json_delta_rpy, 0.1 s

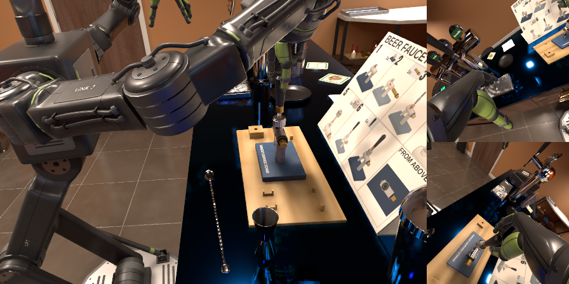R 543 -158 1170, -1 0 -100, 1 100 0, 29, tips 15 25 124, 24 69 125, 6 69 125, -10 40 66, -22 39 60. L 322 262 1249, 0 0 -100, -100 0 0, 96, tips 15 12 123, 21 -106 124, 4 -106 125, -13 -107 122, -28 -104 102. Base. Camera 329 -750 1406, 8 85 -53, 99 -14 -8

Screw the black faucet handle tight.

{"right": {"position": {"x": -0.4, "y": -0.5, "z": 0.1}}, "left": {"position": {"x": -0.4, "y": -0.5, "z": 0.2}}}
